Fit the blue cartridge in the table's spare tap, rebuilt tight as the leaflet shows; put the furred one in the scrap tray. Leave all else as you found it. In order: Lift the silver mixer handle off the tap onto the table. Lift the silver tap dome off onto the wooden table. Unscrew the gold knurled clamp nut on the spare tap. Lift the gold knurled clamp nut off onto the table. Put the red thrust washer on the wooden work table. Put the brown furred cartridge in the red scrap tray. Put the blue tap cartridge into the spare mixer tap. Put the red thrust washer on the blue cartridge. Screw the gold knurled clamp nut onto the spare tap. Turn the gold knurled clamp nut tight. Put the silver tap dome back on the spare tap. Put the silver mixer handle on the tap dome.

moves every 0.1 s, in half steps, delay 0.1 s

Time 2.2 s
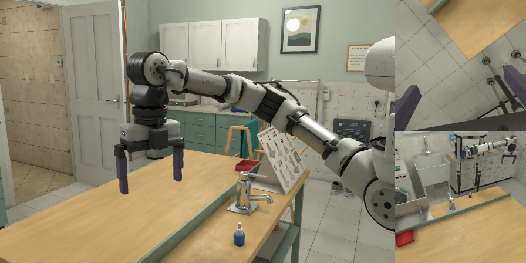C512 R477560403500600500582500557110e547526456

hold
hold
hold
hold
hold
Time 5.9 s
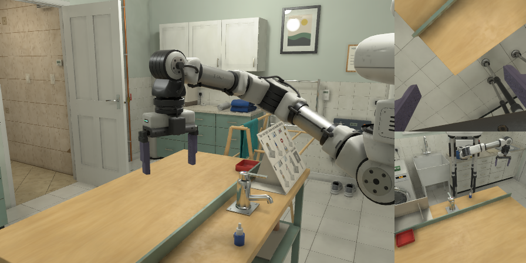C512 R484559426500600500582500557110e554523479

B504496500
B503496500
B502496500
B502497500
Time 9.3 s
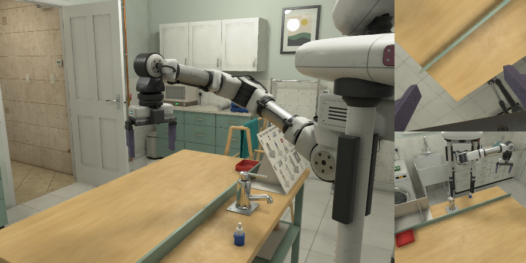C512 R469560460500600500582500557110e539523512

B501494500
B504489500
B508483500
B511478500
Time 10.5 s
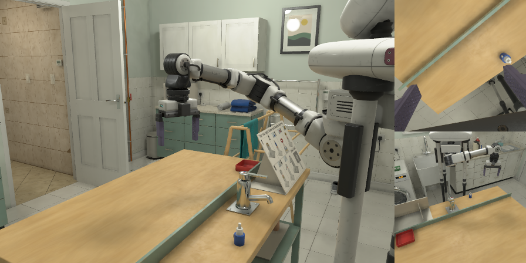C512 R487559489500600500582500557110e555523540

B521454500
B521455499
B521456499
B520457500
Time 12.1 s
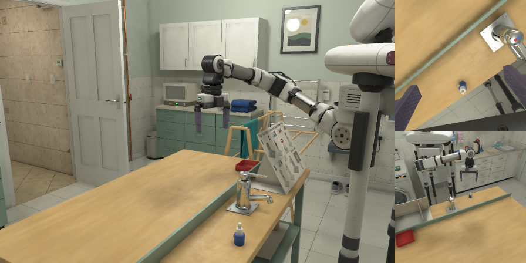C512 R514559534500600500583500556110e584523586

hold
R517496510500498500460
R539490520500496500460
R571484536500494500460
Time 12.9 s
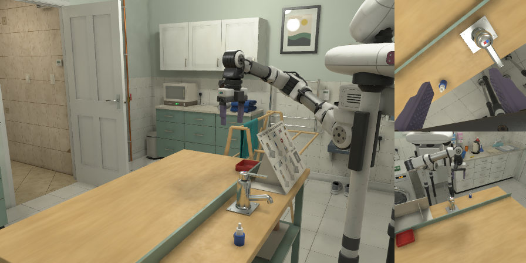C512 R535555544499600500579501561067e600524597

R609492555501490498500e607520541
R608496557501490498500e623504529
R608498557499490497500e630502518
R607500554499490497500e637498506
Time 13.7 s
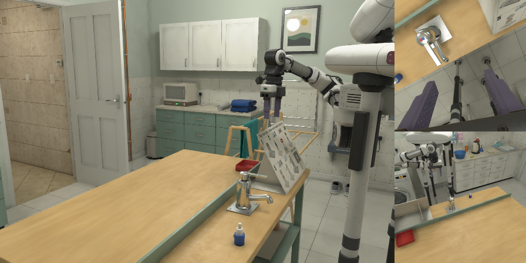C512 R576554565499600500571501571062e648528605

hold
R502500501
hold
R498502499
R491512496500498500500
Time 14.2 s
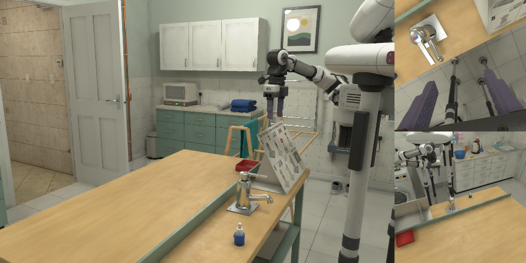C512 R578554566500600500570500572062e654526604

R477530492500494500500
R461556485500490500500
R446578478500488500500
R439590475500486500500
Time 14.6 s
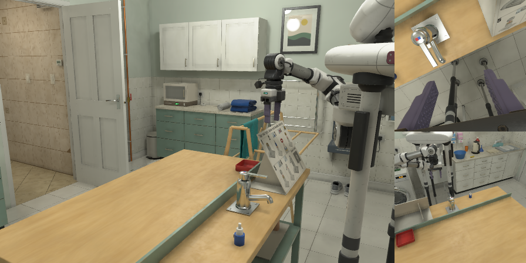C512 R574560564500600500567500574062e649528605

R437592474499484502500e433528514
R437592474499484502500e431524508
R437592474499484502500e427530507
R437590474500484500500
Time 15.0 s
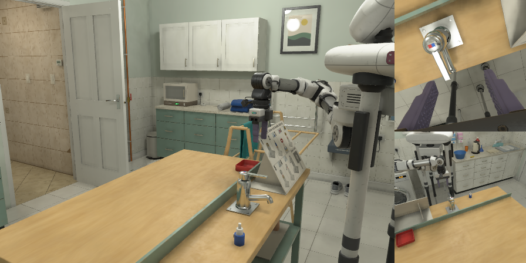C512 R561578559501600500559500581062e635534608

R439586475499484502500
R452568481501488503500
R468546488501492503500
R483522495
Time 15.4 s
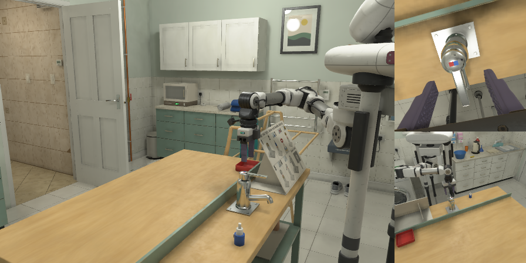C512 R549595555501600500550500587062e621540609

hold
R500500500500500500500
hold
hold
Re505470494
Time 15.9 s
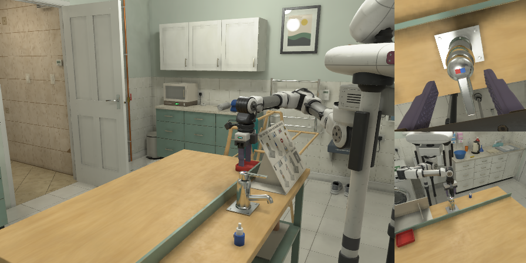C512 R547598554500600500549500587062e618542609

Re512442488
Re512424479
Re511426476
Re510430474
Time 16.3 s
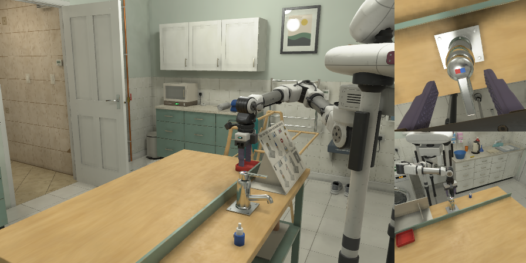C512 R547598554500600500549500587062e620532607

Re507432470
R499500502
hold
hold
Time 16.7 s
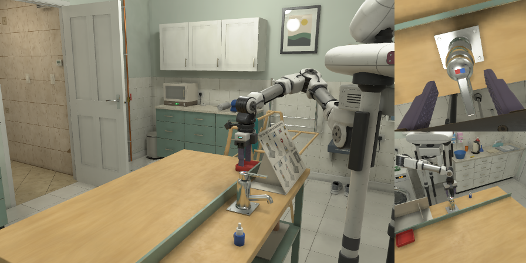C512 R547598554500600500549500587062e621520601

hold
hold
R500510500
R500524500e495524511
R501544498e489558526
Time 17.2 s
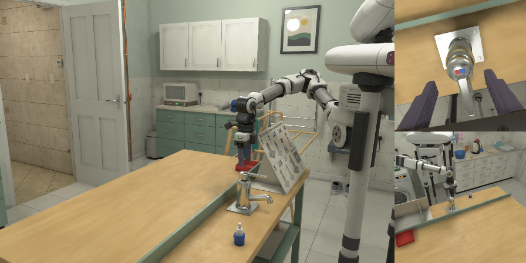C512 R547599554500600500549500587062e621520602

R501556498500502500500e484578530
R503556499e488564523
R503544499
R500526500
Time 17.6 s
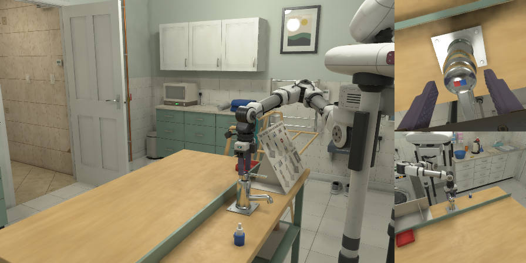C512 R547609554500600500549500587062e618533606

R500516500
hold
hold
hold
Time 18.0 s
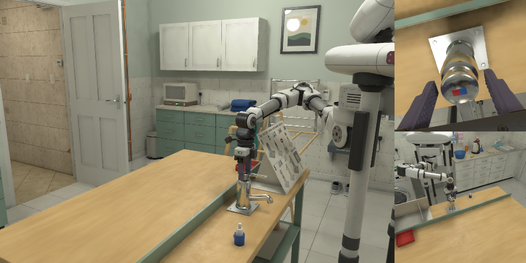C512 R547613554500600500549500587062e617535607

R500500500500500500460
R500500500500500500460
R500500500500500500460
hold
R500500500500500500460
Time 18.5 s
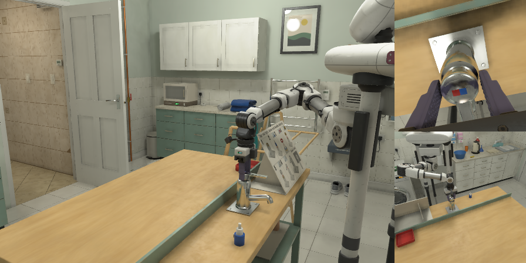C512 R547613554500600500549500587044e617535607

R499500502500500500490
R499500502500500500490
R499500502500500500490
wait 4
R499496502
R499490502
R499474502
R496460500
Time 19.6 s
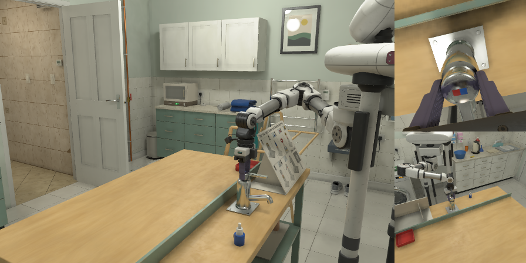C512 R547613554500600500549500587043e618535607

R471462500
R442470503
R414484501
R401500502
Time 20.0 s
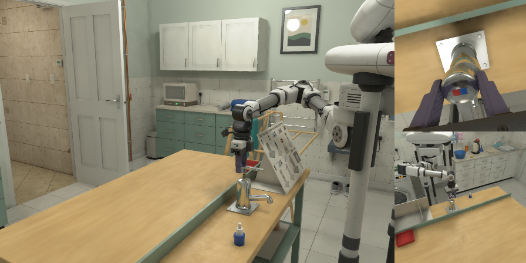C512 R542605554500600500549500587043e614532605

R396516502
R398526503
R403536503
R403544503
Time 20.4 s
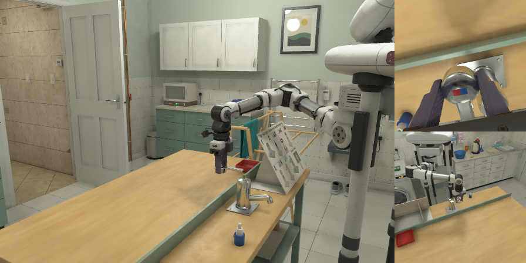C512 R521607555501600499549500587043e597536601

R404548503
R403550503
R404550503
R407552502
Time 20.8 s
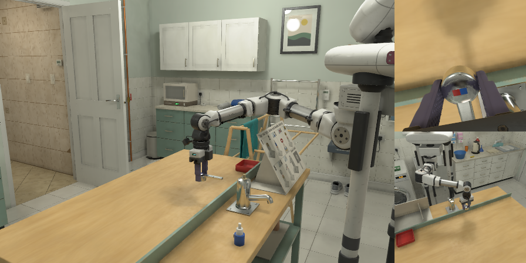C512 R501616556501600499549500587043e582545594

R420560502
R440570502502500501500
R464584502
R484590502
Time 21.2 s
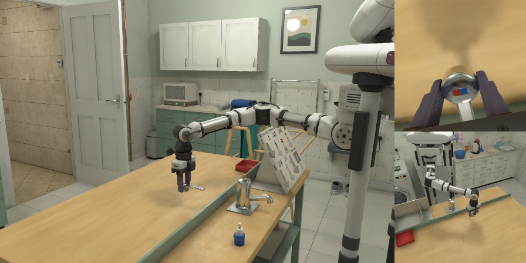C512 R485628556501600499549500587043e569555584

R498576499
R502552501
R500530500
R500516500
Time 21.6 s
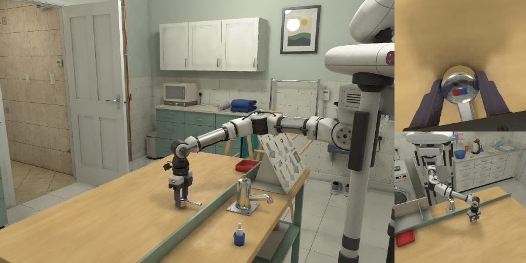C512 R483643556500600500550500587043e567563581

R500508500
hold
hold
R500500500
hold
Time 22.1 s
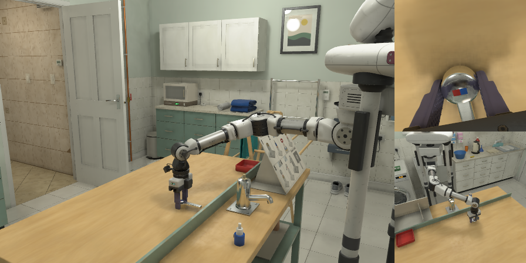C512 R483645556500600500550500587043e566564581

hold
hold
R500500500500500500519
hold
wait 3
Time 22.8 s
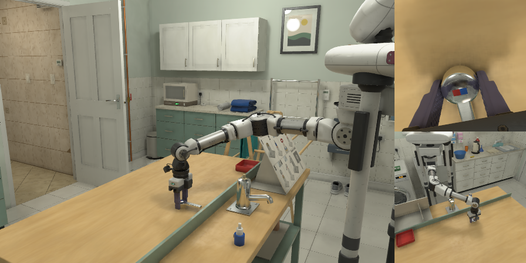C512 R483645556500600500550500587051e566564581

hold
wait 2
R500488500
R500470500500500500512
R503438499
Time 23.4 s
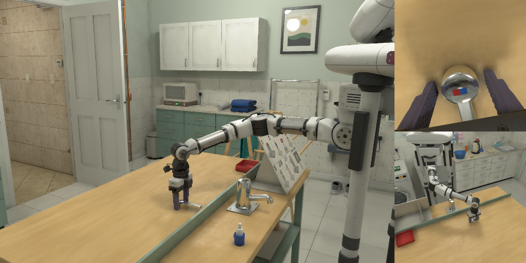C512 R483644556500600500550500587062e566564581

R509416500500504500500
R527410499500514500500
R548422500500524500500
R571434499500536500500
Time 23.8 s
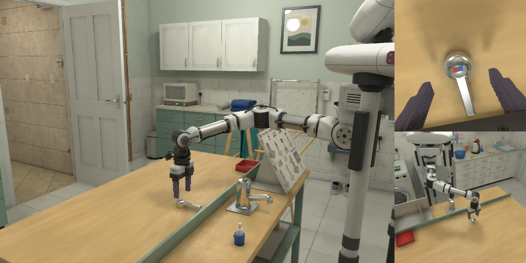C512 R485629556500600500553500585074e569555584

R588444500500544500500
R595448498498546499500
R597450497499548497500
R596450497499548497500
